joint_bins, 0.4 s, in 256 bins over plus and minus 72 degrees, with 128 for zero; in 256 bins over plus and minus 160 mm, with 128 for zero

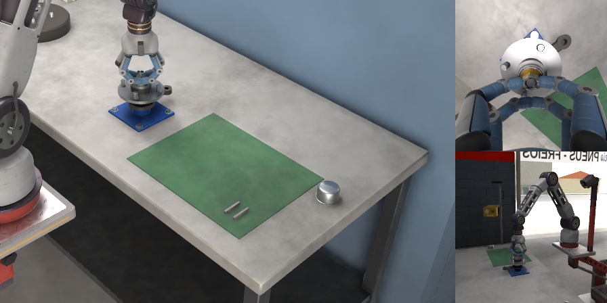R joints -15 30 111 0 39 52, 754 136 113, 0 0 -100, 80 -60 0, 18, tips 18 -17 131, 18 18 131, -18 5 130, -18 -5 129. Torso joints 460. Base. Camera -210 -1051 1049, 59 53 -61, 70 -72 5

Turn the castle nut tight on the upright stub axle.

126 127 129 128 127 197 6 128 128 128 128 128 128 128 128 128 128 128 128 128 128 128 128
